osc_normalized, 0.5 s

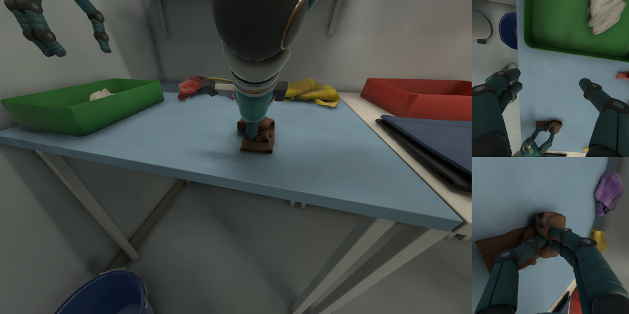R 486 -183 38, 64 -34 -69, 61 -33 72, 1, tips 0 -14 145, 12 5 147, -12 4 148. L 640 126 176, 1 0 -100, 87 -50 0, 90, tips 0 54 145, 12 -53 147, -12 -53 147. Base. Head -20 35. Camera 182 -30 176, 77 -28 -58, -34 -94 0

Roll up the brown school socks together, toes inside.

[0.016, -0.014, 0.034, 0.014, 0.037, -0.002, 0.61, 0.000, -0.091, 0.015, 0.000, 0.145, 0.011, 0.000, 0.149, 0.011, 0.000, 0.000, 0.000, 0.000, 0.000, 0.000, -0.43, 0.000, 0.000, 0.000, 0.000, 0.000, 0.000, 0.000, 0.000, 0.000, 0.000, 0.000, 0.000, 0.000, 0.000]
